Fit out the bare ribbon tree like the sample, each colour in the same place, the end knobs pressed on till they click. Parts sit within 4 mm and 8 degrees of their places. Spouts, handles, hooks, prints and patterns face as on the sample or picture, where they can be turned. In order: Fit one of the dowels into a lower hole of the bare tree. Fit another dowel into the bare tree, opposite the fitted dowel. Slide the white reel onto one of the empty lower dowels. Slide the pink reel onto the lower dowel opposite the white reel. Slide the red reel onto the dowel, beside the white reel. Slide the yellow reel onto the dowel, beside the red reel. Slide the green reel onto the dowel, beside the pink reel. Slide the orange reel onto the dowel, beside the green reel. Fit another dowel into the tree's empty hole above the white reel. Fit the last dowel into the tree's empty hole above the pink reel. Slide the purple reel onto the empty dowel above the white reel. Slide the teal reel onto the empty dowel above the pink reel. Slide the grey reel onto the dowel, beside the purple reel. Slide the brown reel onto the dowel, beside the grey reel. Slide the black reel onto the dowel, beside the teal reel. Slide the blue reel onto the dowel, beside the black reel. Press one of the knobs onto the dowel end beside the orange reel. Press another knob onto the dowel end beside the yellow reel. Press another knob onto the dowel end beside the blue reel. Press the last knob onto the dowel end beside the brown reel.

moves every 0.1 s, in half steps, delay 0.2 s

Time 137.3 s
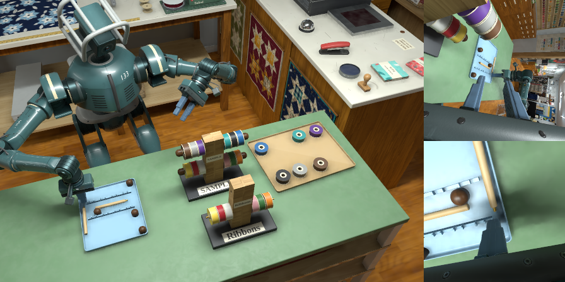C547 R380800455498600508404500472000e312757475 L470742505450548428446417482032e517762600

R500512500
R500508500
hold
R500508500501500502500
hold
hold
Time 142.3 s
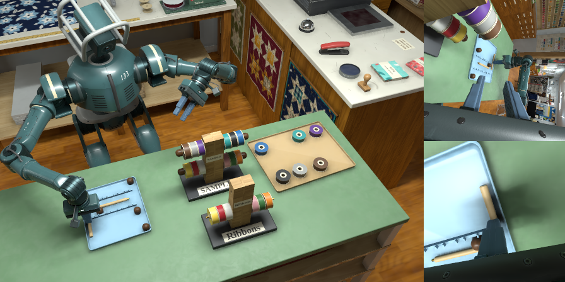C547 R390800435497600508404500472000e329756471 L470742505450548428446417482032e517762600

hold
R500498500
R500492500 L500500500
R500478500497500499500 L499500503499502498500
R500468500496498498500 L497498506498504497500
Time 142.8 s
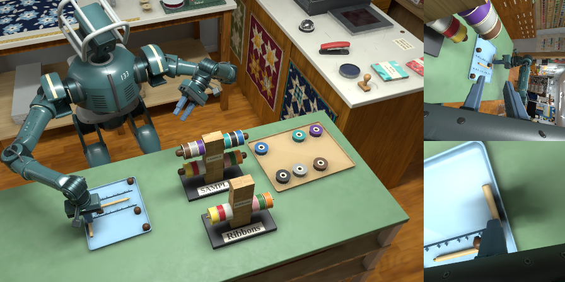C547 R390800435497600508404500472000e330756471 L470742505450548428446417482032e517762600

R497468499493496495500 L491496512497510490500
R497474499488492491500 L483494519494516482500
R497486499480488486500 L475494521491522477500
R496494498475486485532 L470496520489526474500
R495500499472486484500 L466500513489528474500
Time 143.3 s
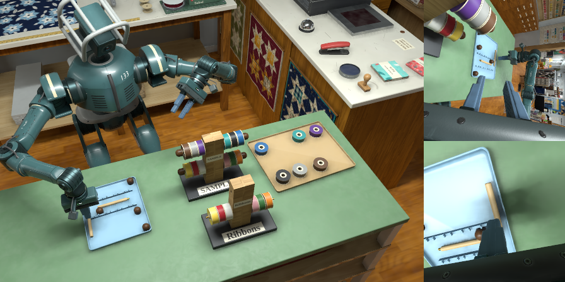C547 R390793435502600501405502468000e327754471 L467741508448550431438422490032e517762599

R496500498472486484500 L460504507488528475500
R497502499471486487500 L456510500489528477500
R497500499471484487500 L453512495489528477500
R496502500471486487500 L448514491487528478500
R496502500470486488500 L446516487487530478500
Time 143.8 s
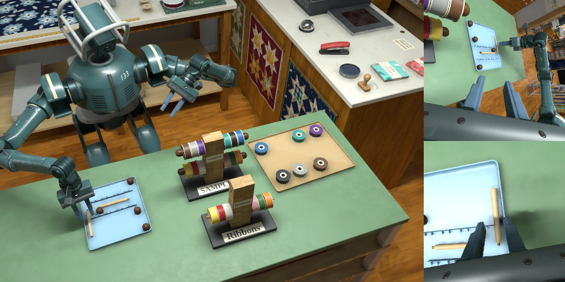C547 R389793435519595474412505453032e310756476 L456742510443557440421441519032e516761590

R496500500471486489500 L448518486488530479500
R497500499473488490500 L452518484489526481500
R498500501482492492500 L462514487491520484500
R498500501488494495500 L476508491494514490500
L489504497
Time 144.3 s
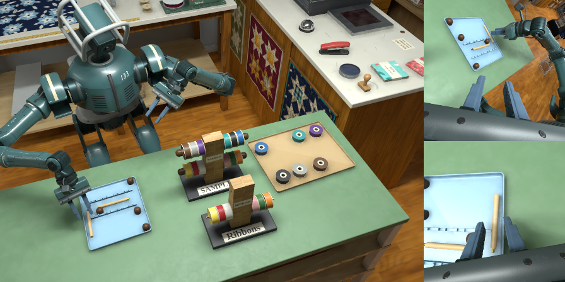C547 R388793435532583455418500443032e300758482 L442746507440562449420459544032e513762577

hold
L500500500
hold
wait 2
R500502500499500498500
hold
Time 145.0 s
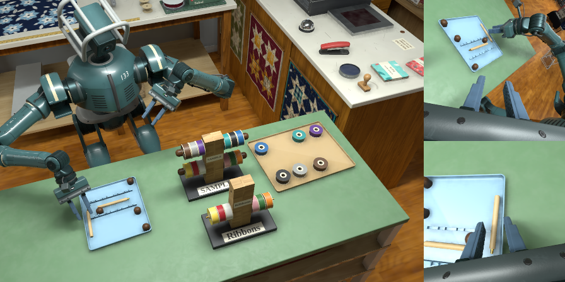C547 R388793435533582453419499442032e299758482 L441747506440562450421461547032e512762575

hold
hold
R500500500500500500468
hold
hold
hold
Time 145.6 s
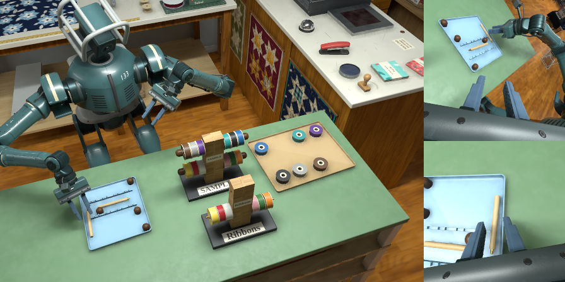C547 R388793435533582453419500442026e299758482 L441747506440562450421461547032e512762575

hold
hold
R501500497500502500500
R502502496500508500500
R504504495500514500500e516496491
